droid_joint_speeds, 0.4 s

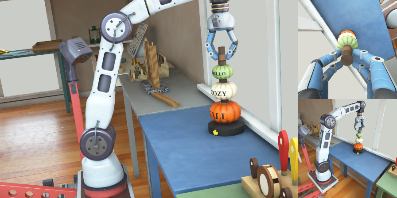R joints 9 11 68 0 101 -160, 774 -79 275, 0 0 -100, -87 49 0, 25, tips 18 -20 147, 18 21 146, -18 20 147, -18 -20 147. Torso joints 76. Camera 315 -1431 512, 13 96 -25, 98 -16 -11

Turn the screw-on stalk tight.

[0.03, 0.06, -0.08, 0.00, 0.02, 1.35, 0.95, 0.000, 0.025, -0.011, 0.000, -0.036, -0.016, 0.000, -0.038, -0.017, 0.000, 0.038, -0.017, 0.000]
